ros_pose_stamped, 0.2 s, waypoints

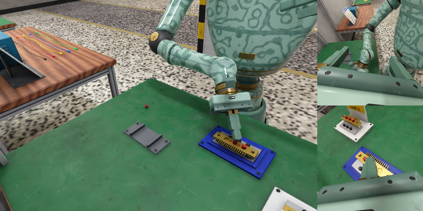R 506 49 67, 66 43 -62, 55 -84 0, 0. L 374 107 375, -22 -89 -40, -88 35 -30, 110. Camera 977 81 489, -70 -42 -58, -48 88 -6
right_pose: {position: {x: 0.5061, y: 0.0491, z: 0.0669}, orientation: {x: -0.863, y: -0.256, z: -0.418, w: 0.125}}
right_gripper: {position: 0.0000}
left_pose: {position: {x: 0.3736, y: 0.1071, z: 0.3748}, orientation: {x: 0.397, y: -0.735, z: 0.406, w: 0.370}}
left_gripper: {position: 0.1100}

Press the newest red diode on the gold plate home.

right_pose: {position: {x: 0.5050, y: 0.0469, z: 0.0487}, orientation: {x: -0.868, y: -0.257, z: -0.407, w: 0.121}}
right_gripper: {position: 0.0001}
left_pose: {position: {x: 0.3757, y: 0.1073, z: 0.3742}, orientation: {x: 0.397, y: -0.735, z: 0.406, w: 0.371}}
